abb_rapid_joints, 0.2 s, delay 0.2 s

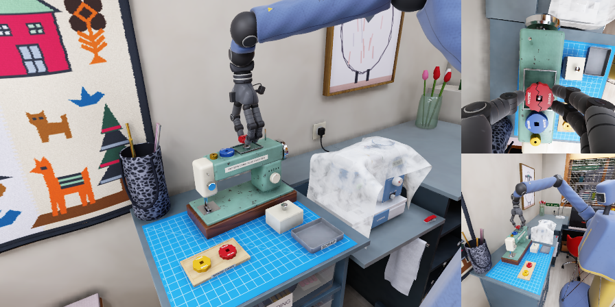R joints 134 3 -119 83 -70 47 -17, 777 115 1116, -1 0 -100, -100 -7 1, 45, tips 0 -34 176, 15 33 178, -15 34 178. Torso joints 538. Camera -26 539 1447, 84 -38 -40, -44 -90 -7
MoveAbsJ [133.9,2.7,-119.0,83.0,-70.3,46.6,-17.3], vmax, fine, tool0;
g_MoveTo 44.6;
Set_thumb [0.0,-33.6,176.2];
Set_index [15.2,32.9,177.9];
Set_middle [-15.2,34.0,178.1];
Set_torso [537.9];

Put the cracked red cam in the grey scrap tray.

MoveAbsJ [135.3,2.1,-119.4,81.3,-71.6,48.8,-19.2], vmax, fine, tool0;
g_MoveTo 29.9;
Set_thumb [0.0,-19.4,172.4];
Set_index [15.2,22.9,175.9];
Set_middle [-15.2,21.8,175.4];
